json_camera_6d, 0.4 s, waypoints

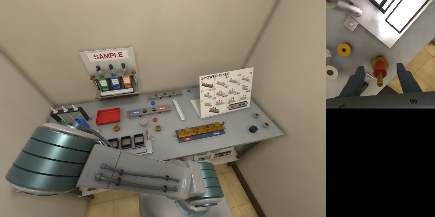R -386 278 657, 0 66 75, 83 41 -37, 55. Base. Head -12 49. Camera 736, 0 -66 -75
{"arm": {"position": [-0.386, 0.278, 0.657], "rotation": [0.551, -0.630, 0.548, 0.834, 0.412, -0.366], "gripper": 0.055}, "base": [0.000, 0.000, 0.000], "head": [-0.205, 0.850]}

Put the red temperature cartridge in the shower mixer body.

{"arm": {"position": [-0.386, 0.284, 0.665], "rotation": [0.552, -0.628, 0.548, 0.834, 0.414, -0.364], "gripper": 0.056}, "base": [0.000, 0.000, 0.000], "head": [-0.206, 0.850]}
